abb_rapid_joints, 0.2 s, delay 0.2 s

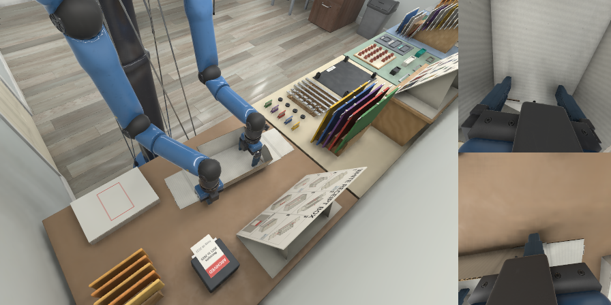R joints -4 7 90 0 -97 25, 480 -190 30, 0 0 -100, -36 -93 1, 0. L joints -17 9 85 0 -94 -94, 473 97 15, 0 0 -100, -94 35 0, 93. Torso joints 720. Base. Camera 735 -501 914, -31 50 -81, 80 60 7
T_ROB_R: MoveAbsJ [-3.8,7.5,89.6,-0.2,-97.5,24.7], vmax, fine, tool0;
T_ROB_R: g_MoveTo 0.0;
T_ROB_L: MoveAbsJ [-16.8,9.0,85.1,-0.1,-94.1,-93.8], vmax, fine, tool0;
T_ROB_L: g_MoveTo 93.5;
Set_torso [720.2];
Set_base [0.0,0.0,0.0];

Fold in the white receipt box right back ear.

T_ROB_R: MoveAbsJ [-15.8,2.2,95.2,0.1,-97.5,36.8], vmax, fine, tool0;
T_ROB_R: g_MoveTo 1.0;
T_ROB_L: MoveAbsJ [-16.6,9.1,82.4,-0.1,-91.8,-93.9], vmax, fine, tool0;
T_ROB_L: g_MoveTo 94.0;
Set_torso [719.1];
Set_base [0.1,-0.1,0.0];
